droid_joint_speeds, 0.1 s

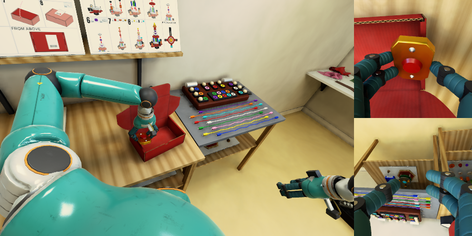R joints 53 109 -41 129 92 -48 -90, 437 -331 195, 41 21 -89, -68 72 -15, 36, tips 0 -27 145, 12 26 147, -12 26 146. L joints 82 74 -66 121 80 -87 29, 434 252 122, 8 10 -99, -80 60 0, 46, tips 0 32 145, 12 -34 147, -12 -28 146. Torso joints 445. Base. Camera -3 1 701, 72 19 -66, 38 -91 15

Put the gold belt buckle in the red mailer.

[0.02, 0.03, 0.02, 0.01, 0.03, 0.01, -0.01, 0.72, 0.000, 0.000, 0.000, 0.000, 0.000, 0.000, 0.000, 0.000, 0.000, 0.50, -0.78, -0.35, -0.73, -0.27, -0.20, 0.39, 0.75, 0.000, 0.000, 0.000, 0.000, 0.000, 0.000, 0.000, 0.000, 0.000, -0.006, 0.000, 0.000, 0.00]
